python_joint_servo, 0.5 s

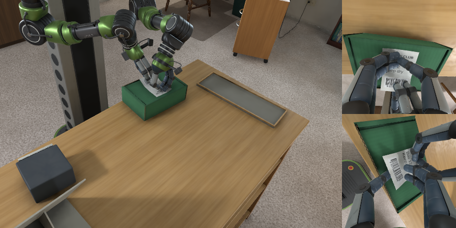R joints -29 -10 120 24 -105 47, 403 -5 98, 51 19 -84, 83 -35 43, 24, tips 0 -23 146, 12 18 146, -12 19 146. L joints -21 7 100 37 -90 113, 477 -3 86, 4 -1 -100, -6 -100 1, 0, tips 0 5 139, 12 -7 141, -12 -7 141. Torso joints 710. Base. Camera 1033 -637 746, -45 58 -68, 73 68 9
right.servo_j([-0.505, -0.174, 2.091, 0.422, -1.839, 0.822])
right.gripper.move(0.024)
right.move_thumb(0.000, -0.023, 0.146)
right.move_index(0.012, 0.018, 0.146)
right.move_middle(-0.012, 0.019, 0.146)
left.servo_j([-0.370, 0.120, 1.749, 0.651, -1.578, 1.968])
left.gripper.move(0.000)
left.move_thumb(0.000, 0.005, 0.139)
left.move_index(0.012, -0.007, 0.141)
left.move_middle(-0.012, -0.007, 0.141)
torso.move(0.710)
base.move(0.000, 0.000, 0.000)

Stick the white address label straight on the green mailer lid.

right.servo_j([-0.626, -0.250, 2.170, 0.335, -1.805, 0.894])
right.gripper.move(0.023)
right.move_thumb(0.000, -0.020, 0.146)
left.servo_j([-0.369, 0.115, 1.717, 0.650, -1.554, 1.948])
left.gripper.move(0.018)
left.move_thumb(0.000, 0.018, 0.145)
left.move_index(0.012, -0.017, 0.147)
left.move_middle(-0.012, -0.016, 0.146)
torso.move(0.708)
